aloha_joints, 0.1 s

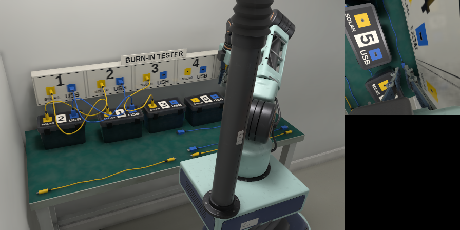R joints 47 62 41 60 -36 61 -101, 650 -303 147, 18 0 -98, 98 0 18, 15. Torso joints 340. Camera -530 473 795, 78 -35 -52, -39 -92 4
[0.825, 1.073, 0.724, 1.050, -0.626, 1.056, -1.757, 0.11, 0.340]

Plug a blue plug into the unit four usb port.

[0.817, 1.124, 0.713, 1.046, -0.650, 1.004, -1.748, 0.11, 0.340]
